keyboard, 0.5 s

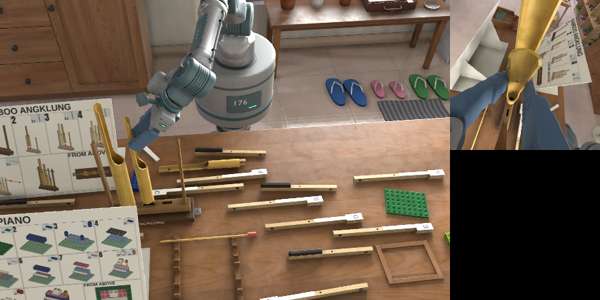R -246 883 890, -67 74 -1, -4 -1 100, 32. Base. Camera 1959, -1 73 69, 100 1 0

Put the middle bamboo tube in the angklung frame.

> f11 x32
